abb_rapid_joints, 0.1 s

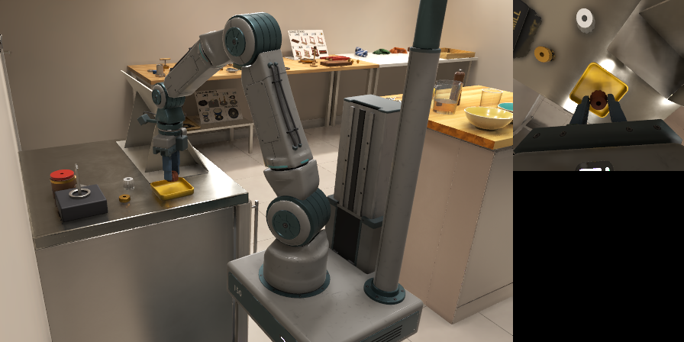R joints 65 15 -12 110 4 54 -27, 178 -428 57, 0 -1 -100, -78 -62 0, 33. Torso joints 446. Base. Camera 613 666 552, -51 -77 -38, -84 54 3
MoveAbsJ [64.6,15.5,-11.8,110.4,4.1,54.1,-27.0], vmax, fine, tool0;
g_MoveTo 33.0;
Set_torso [446.4];
Set_base [0.0,0.0,0.0];

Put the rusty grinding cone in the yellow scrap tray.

MoveAbsJ [64.6,15.6,-11.8,110.5,4.1,53.9,-27.0], vmax, fine, tool0;
g_MoveTo 0.2;
